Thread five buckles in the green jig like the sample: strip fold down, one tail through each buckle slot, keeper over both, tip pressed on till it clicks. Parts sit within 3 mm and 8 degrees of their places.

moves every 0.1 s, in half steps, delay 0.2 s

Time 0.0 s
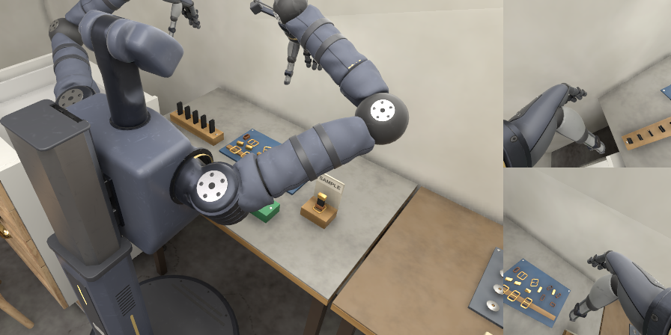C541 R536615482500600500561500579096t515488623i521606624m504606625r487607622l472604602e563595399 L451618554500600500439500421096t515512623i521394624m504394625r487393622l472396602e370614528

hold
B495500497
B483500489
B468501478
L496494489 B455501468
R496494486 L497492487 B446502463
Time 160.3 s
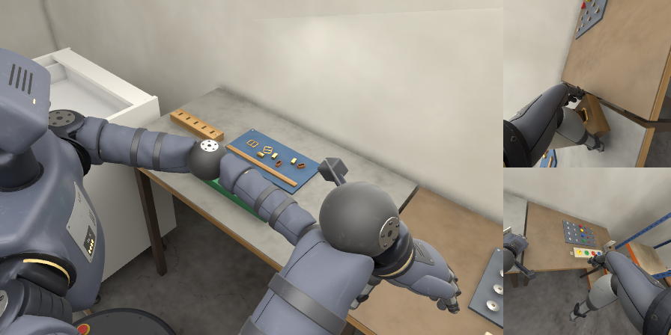C541 R552615322500600500598500522096t515488623i521606624m504606625r487607622l472604602e481607265 L561693391495592538404505474094t515507624i521399625m504396625r487396622l473403606e480640421

Lt500499500i500501500m500500499r500508500l499502501
Lt500489501i500506501m500501500
Lt500478500i500512500m500502500
Lt500470498i500515500m500506500r500503500
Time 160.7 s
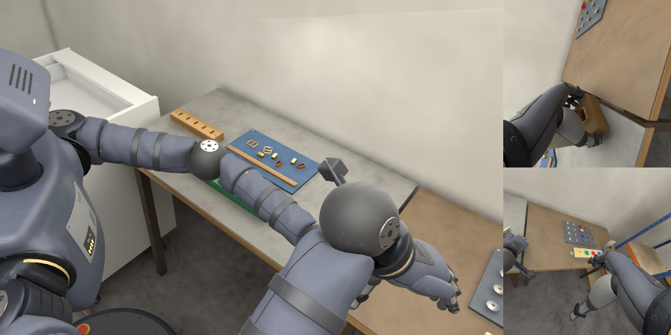C541 R552615322500600500598500522096t515488623i521606624m504606625r487607622l472604602e481607265 L561693391495592538404505474077t516500624i521408625m504406625r487409622l473410609e480640421

Ll500501500
L500496500t500471498i499517500m500505500
L500492500t500472498l500502501
L500488500l500503501
L500484500r501504500
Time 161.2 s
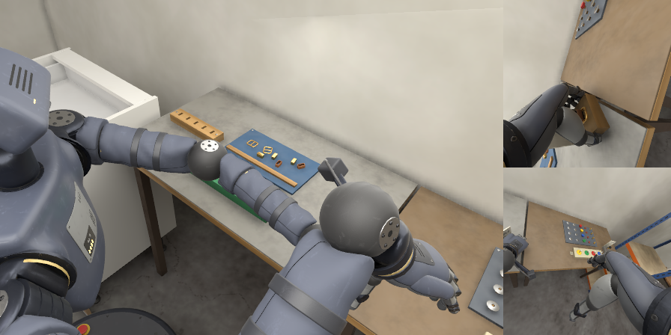C541 R552615322500600500598500522096t515488623i521606624m504606625r487607622l472604602e481607265 L561693391495592538404505474073t516497625i521408625m504408625r487408622l473410609e480640421

L499486502
Li500518500l499500500
L500496500
hold
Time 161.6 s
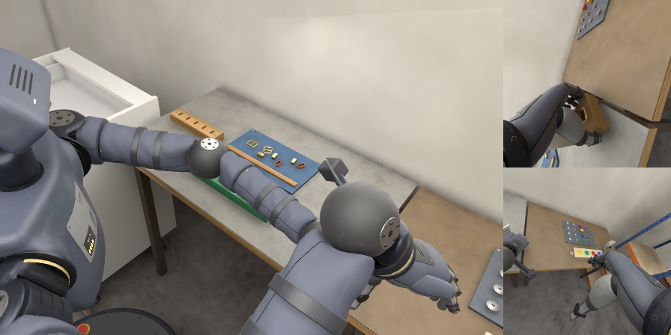C541 R552615322500600500598500522096t515488623i521606624m504606625r487607622l472604602e481607265 L561691391495592538404505474073t516497625i521409625m504408625r487409622l473412609e480639421

L498496499
hold
hold
hold
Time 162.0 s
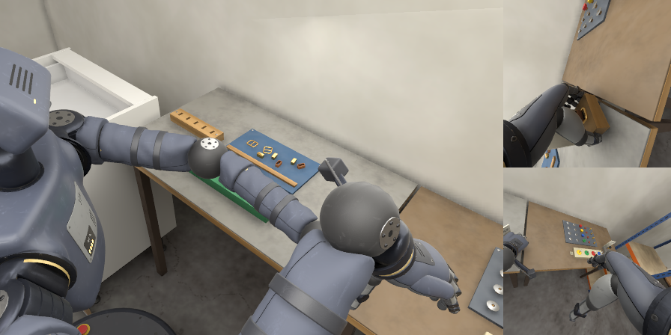C541 R552615322500600500598500522096t515488623i521606624m504606625r487607622l472604602e481607265 L561691391495592538404505474073t516497625i521409625m504408625r488409622l473411609e480639421

L498494512500508500500
L494492523500516500500
L489492542499526502500t498472498
L484494554496536502500
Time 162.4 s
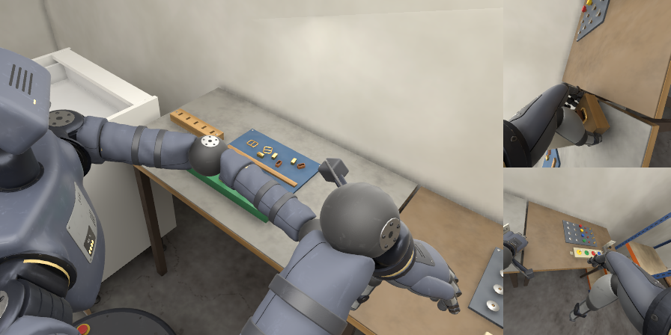C541 R552615322500600500598500522096t515488623i521606624m504606625r487607622l472604602e481607265 L561690392496592538403506478073t516497625i521409625m504408625r488409622l473411609e480639423

L485494563496540502500e481494621
L484496561497540500500e474490615
L482496560497540500500
L482498560497540500500
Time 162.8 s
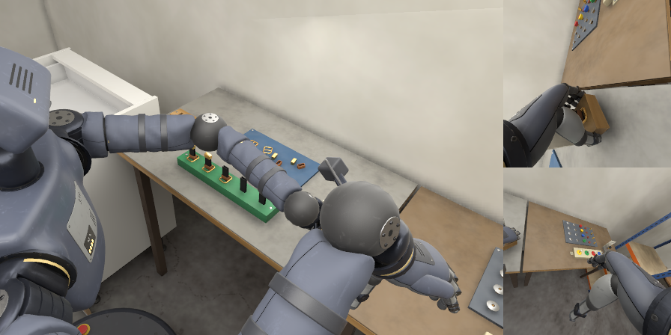C541 R552615322500600500598500522096t515488623i521606624m504606625r487607622l472604602e481607265 L559689403505593536400505503073t515497625i521409625m504408625r488409622l473411609e479638445

L486496561497540500500
L484498561500540500500
L485498560501540498500
L485500560503540500500e453494567
